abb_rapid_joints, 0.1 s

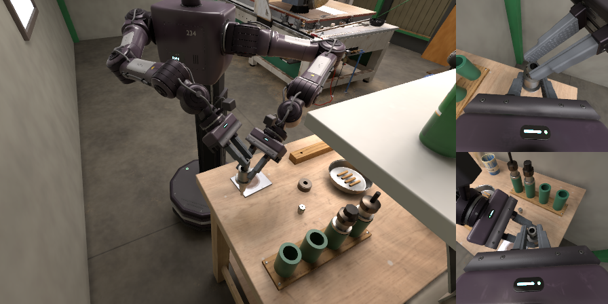R joints 80 -19 -67 51 -56 -9 -114, 508 356 1088, 13 74 -66, 99 -17 0, 20. L joints 109 103 -115 119 -35 7 -104, 506 360 1037, 69 -40 -60, -50 -87 0, 35. Torso joints 756. Camera 966 447 1542, -70 -22 -68, -32 95 2
T_ROB_R: MoveAbsJ [79.9,-19.2,-67.3,51.2,-55.6,-9.4,-113.7], vmax, fine, tool0;
T_ROB_R: g_MoveTo 20.1;
T_ROB_L: MoveAbsJ [109.2,103.4,-114.9,118.5,-35.2,6.8,-104.1], vmax, fine, tool0;
T_ROB_L: g_MoveTo 35.2;
Set_torso [755.6];

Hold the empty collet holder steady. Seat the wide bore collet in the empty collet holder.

T_ROB_R: MoveAbsJ [79.0,-18.9,-68.0,51.5,-54.7,-9.5,-114.1], vmax, fine, tool0;
T_ROB_R: g_MoveTo 8.5;
T_ROB_L: MoveAbsJ [109.2,103.7,-114.8,118.7,-35.2,6.9,-104.2], vmax, fine, tool0;
T_ROB_L: g_MoveTo 14.7;
